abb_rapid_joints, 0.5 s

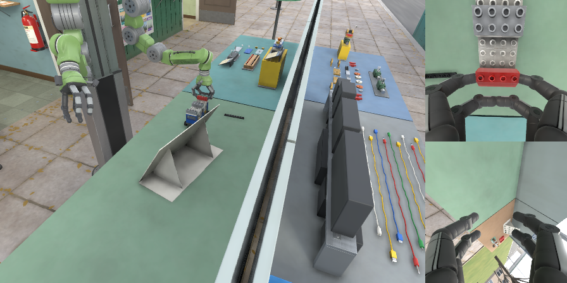R joints 33 -1 59 82 144 112 112, 563 -503 394, 63 -39 -67, 76 13 64, 59, tips 19 -38 147, 18 38 147, -18 37 146, -18 -38 146. L joints 14 -14 63 53 45 -126 46, 488 296 107, 1 0 -100, -96 -26 -1, 56, tips 19 38 133, 18 -35 132, -18 -6 123, -18 7 123. Torso joints 812. Base. Camera 1347 -862 880, -44 66 -61, 81 58 5
T_ROB_R: MoveAbsJ [32.6,-1.0,59.3,81.7,143.9,112.2,112.3], vmax, fine, tool0;
T_ROB_R: g_MoveTo 59.4;
T_ROB_R: Set_thumb [18.5,-37.7,146.6];
T_ROB_R: Set_index [18.4,37.7,146.5];
T_ROB_R: Set_middle [-18.4,37.4,146.2];
T_ROB_R: Set_ring [-18.4,-37.7,146.4];
T_ROB_L: MoveAbsJ [14.0,-14.4,63.4,52.9,45.1,-126.1,46.0], vmax, fine, tool0;
T_ROB_L: g_MoveTo 56.1;
T_ROB_L: Set_thumb [19.0,37.6,133.2];
T_ROB_L: Set_index [18.4,-34.5,131.9];
T_ROB_L: Set_middle [-18.4,-5.7,122.8];
T_ROB_L: Set_ring [-18.4,6.8,123.3];
Set_torso [811.7];
Set_base [0.0,0.0,0.0];

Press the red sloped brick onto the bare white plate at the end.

T_ROB_R: g_MoveTo 59.9;
T_ROB_R: Set_thumb [18.5,-37.9,146.8];
T_ROB_R: Set_index [18.4,38.1,146.5];
T_ROB_R: Set_middle [-18.4,37.6,146.3];
T_ROB_R: Set_ring [-18.4,-37.3,146.5];
T_ROB_L: MoveAbsJ [14.0,-14.6,62.6,53.3,44.3,-124.9,45.3], vmax, fine, tool0;
T_ROB_L: g_MoveTo 41.3;
T_ROB_L: Set_thumb [18.4,8.6,119.1];
T_ROB_L: Set_index [18.4,4.4,110.9];
T_ROB_L: Set_middle [-18.4,1.3,119.2];
T_ROB_L: Set_ring [-18.4,-1.1,117.3];
